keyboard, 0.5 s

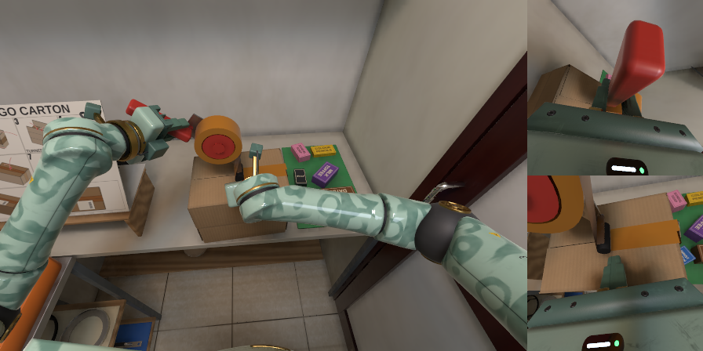R -42 463 376, -17 69 70, 97 -1 25, 0. L -189 316 421, 38 43 82, 66 -74 9, 22. Base. Head 5 49. Camera 672, 0 75 66, 100 0 0

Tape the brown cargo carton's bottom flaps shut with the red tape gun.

L> a67 f15 s10 i1 l6 x22
